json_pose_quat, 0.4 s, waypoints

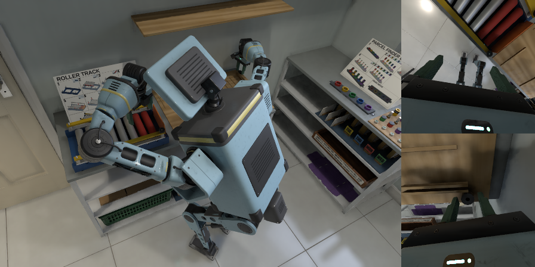R 358 -805 791, 0 0 -100, 94 -34 0, 44. L 413 129 1066, 0 0 -100, 0 -100 0, 110. Base. Camera -198 697 1880, 32 -58 -75, -83 -55 7
{"right": {"position": [0.358, -0.805, 0.791], "rotation": [0.001, -0.818, -0.575, 0.000], "gripper": 0.044}, "left": {"position": [0.413, 0.129, 1.066], "rotation": [0.000, 1.000, 0.001, 0.000], "gripper": 0.110}, "base": [0.000, 0.000, 0.000]}

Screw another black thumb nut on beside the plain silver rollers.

{"right": {"position": [0.357, -0.805, 0.790], "gripper": 0.018}}
